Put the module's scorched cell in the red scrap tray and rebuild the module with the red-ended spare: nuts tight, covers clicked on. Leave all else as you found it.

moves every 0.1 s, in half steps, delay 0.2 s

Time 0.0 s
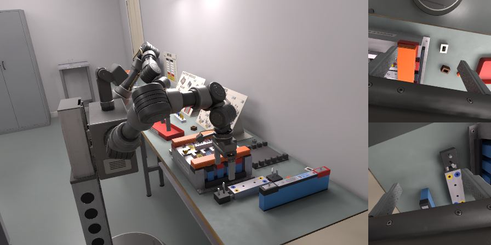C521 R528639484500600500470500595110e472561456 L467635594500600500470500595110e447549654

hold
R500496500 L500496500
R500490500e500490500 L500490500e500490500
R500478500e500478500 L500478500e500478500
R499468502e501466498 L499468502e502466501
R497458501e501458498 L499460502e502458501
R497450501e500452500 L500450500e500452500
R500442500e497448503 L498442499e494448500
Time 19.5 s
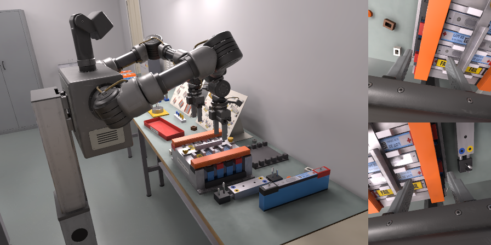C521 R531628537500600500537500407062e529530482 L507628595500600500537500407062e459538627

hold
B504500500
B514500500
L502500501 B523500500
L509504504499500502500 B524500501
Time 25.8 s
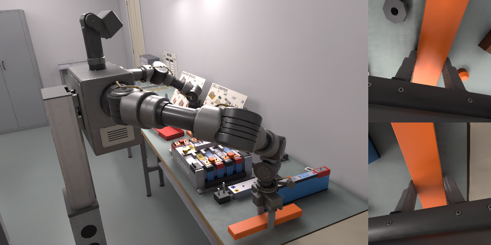C521 R559677453500600499537500407046e530570415 L508682651500600500407500463045e458575648

hold
L499500502500502500500
hold
hold
hold
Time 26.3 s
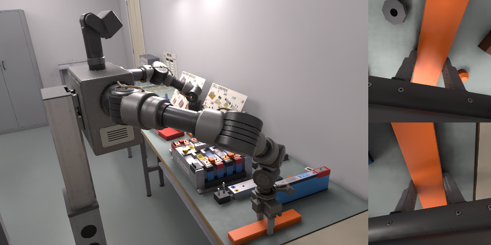C521 R559682454500600500537500407046e530573417 L508682651500600500407500463045e458576648

hold
R498500499500500500517 L500500500500500500517
hold
hold
R500500500
R500498500 L500496500
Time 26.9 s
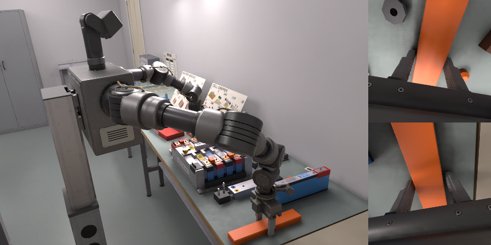C521 R559682454500600500537500407062e530573417 L508682651500600500407500463059e458576648

R500482500 L500482500
R500460500 L500460500
R499428502500502500500 L498428499
R498402506500504500476 L498402499
R498384523500514500500 L498384499
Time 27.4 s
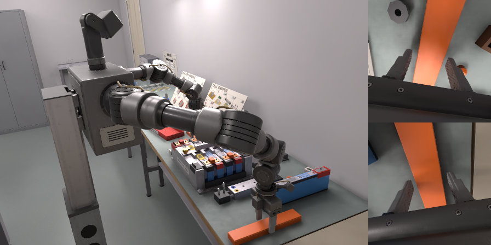C521 R559677454500600500537500407063e530571415 L508677651500600500407500463062e457573649

R495380545499528502500e504448506 L499380497
R492382576499548502500e520444531 L496382488500504500500
R491386606499566502500e535430565 L496388473499510502476
R487406628499580502500e545428594 L488408442499520502500
R485432638499588502500e547434612 L485434411499532502500
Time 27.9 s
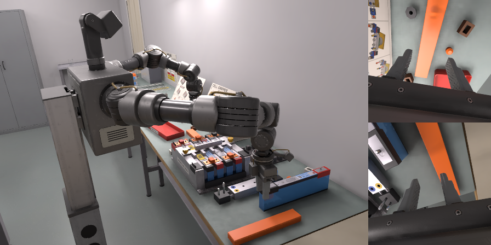C521 R558649465501600501514501401039e529560414 L508649649501600501406501465062e452554653

R485466640499590502500e545460622 L478466384500542500500
R487488641500590500500e540478625 L478488367500546500500
R487500641500592500500e532480634 L477500360499548502500
R487500641502592501500e523486635 L479500359499548502500
R487500639502590501500e515498628 L476502362499548502500
